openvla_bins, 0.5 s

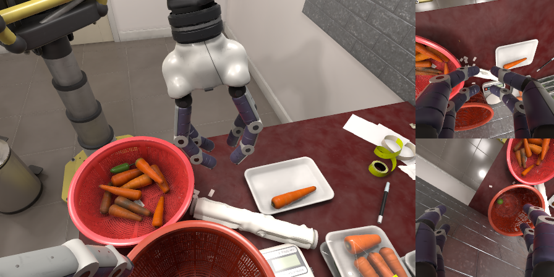R -154 222 206, -3 65 76, 66 -55 50, 202, tips 30 -117 235, 29 116 235, -29 116 235, -29 -116 235. L 29 21 546, 18 80 57, 98 -19 -6, 28, tips 29 27 234, 29 -26 234, -29 -27 234, -29 27 234. Camera 1353, 3 -65 -76

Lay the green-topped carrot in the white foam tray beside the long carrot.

128 128 128 128 128 128 255 128 128 128 128 128 128 128 128 128 128 128 128 78 127 129 134 86 70 35 128 128 128 128 128 128 128 128 128 128 128 128
